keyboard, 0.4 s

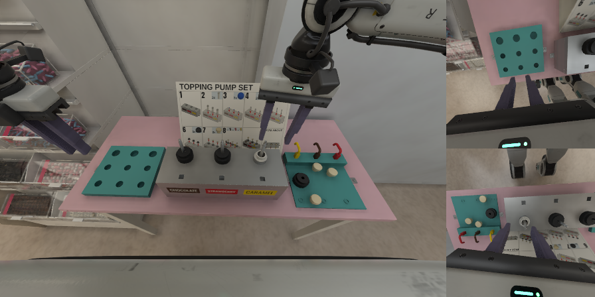R 137 293 269, 0 100 0, -97 0 23, 56. L -384 309 240, 0 100 0, 100 0 -3, 28. Base. Head 0 52. Camera 515, 0 79 61, 100 0 0

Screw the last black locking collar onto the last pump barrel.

R> d66 f35 s7 q37
